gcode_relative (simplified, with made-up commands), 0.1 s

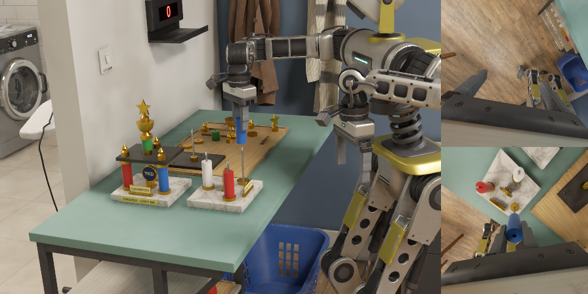R 430 -125 210, 0 0 -100, 27 -96 0, 29. L 308 351 231, 0 0 -100, 0 -100 0, 110. Base. Camera 937 1616 793, -23 -91 -34, -96 26 -5

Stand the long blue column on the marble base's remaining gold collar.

T1 G91 G1 X0.0 Y0.0 Z0.0 A0.0 B0.0 C0.0 S0.0
